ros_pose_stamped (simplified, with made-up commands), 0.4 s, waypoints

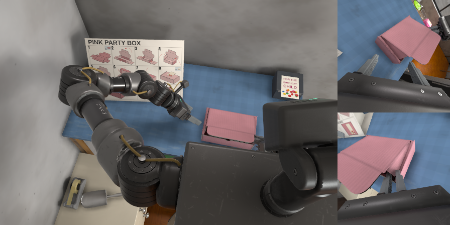R 409 -77 87, 45 50 -74, 52 -82 -24, 12. L 455 181 135, 4 -65 -76, -81 -47 36, 82. Base. Camera -80 164 1194, 45 10 -89, 16 -99 -3
right_pose: {position: {x: 0.4093, y: -0.0768, z: 0.0873}, orientation: {x: -0.906, y: -0.220, z: -0.297, w: 0.204}}
right_gripper: {position: 0.0119}
left_pose: {position: {x: 0.4554, y: 0.1806, z: 0.1349}, orientation: {x: 0.839, y: -0.417, z: 0.175, w: 0.302}}
left_gripper: {position: 0.0824}
base: {forward: 0.0000, left: 0.0000, turn_left: 0.000}

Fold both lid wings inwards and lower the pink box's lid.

right_pose: {position: {x: 0.4101, y: -0.0776, z: 0.0861}, orientation: {x: -0.906, y: -0.220, z: -0.296, w: 0.206}}
right_gripper: {position: 0.0098}
left_pose: {position: {x: 0.5204, y: 0.1359, z: 0.1437}, orientation: {x: 0.734, y: -0.563, z: 0.017, w: 0.379}}
left_gripper: {position: 0.0896}
base: {forward: -0.0001, left: 0.0000, turn_left: 0.000}
